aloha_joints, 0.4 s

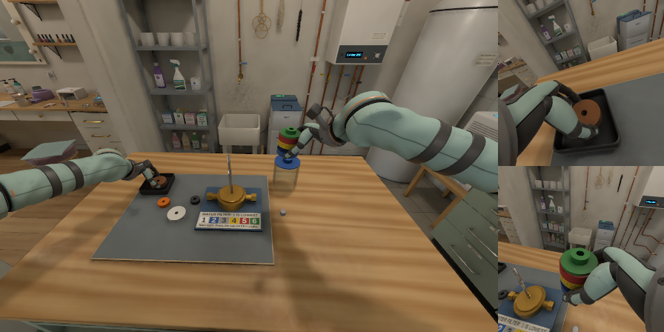R joints 84 63 -54 106 87 -69 111, 578 -88 237, 11 63 -77, 98 -17 0, 48, tips 13 8 105, 19 69 105, 3 69 105. L joints 80 68 -85 72 90 -37 70, 674 352 37, 15 -36 -92, -93 -38 0, 32, tips 13 -9 105, 13 -70 105, 5 -38 53. Torso joints 237. Base. Head 1 28. Camera 156 3 488, 81 2 -59, 2 -100 0
[1.404, 1.193, -1.492, 1.254, 1.572, -0.641, 1.229, 0.40, 0.013, -0.009, 0.105, 0.013, -0.070, 0.105, 0.005, -0.038, 0.053, 1.470, 1.095, -0.942, 1.854, 1.512, -1.209, 1.931, 0.60, 0.013, 0.008, 0.105, 0.019, 0.069, 0.105, 0.003, 0.069, 0.105, 0.237, 0.000, 0.000, 0.000, 0.024, 0.495]

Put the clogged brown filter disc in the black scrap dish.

[1.384, 1.180, -1.493, 1.245, 1.549, -0.618, 1.234, 0.21, 0.014, -0.030, 0.101, 0.014, -0.051, 0.102, 0.005, -0.038, 0.052, 1.470, 1.095, -0.942, 1.853, 1.513, -1.209, 1.930, 0.42, 0.015, 0.031, 0.101, 0.018, 0.055, 0.103, 0.004, 0.060, 0.103, 0.238, 0.000, 0.000, 0.000, 0.025, 0.495]
